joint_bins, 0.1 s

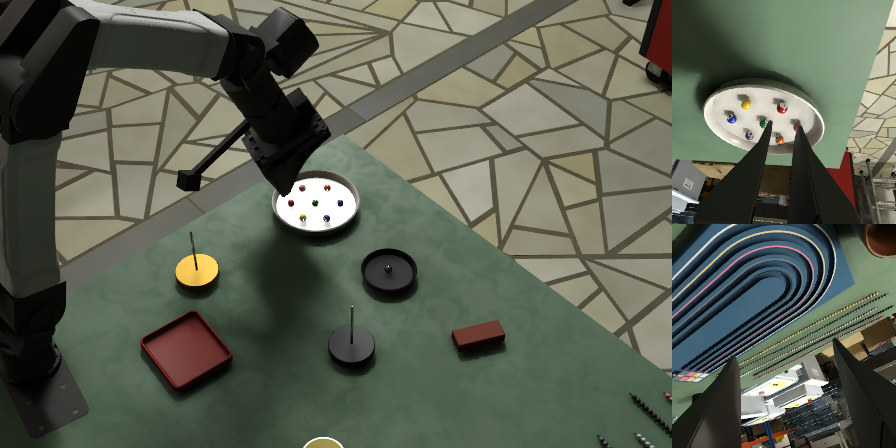R joints -8 -28 129 44 83 11, 316 -307 130, 59 3 -81, 22 95 20, 75. L joints -12 15 106 37 81 -18, 438 366 46, 40 -8 -91, 14 99 -2, 19. Camera 27 -423 898, 37 58 -72, 85 -53 0

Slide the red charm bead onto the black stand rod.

128 128 128 128 128 128 255 129 130 128 126 128 128 66
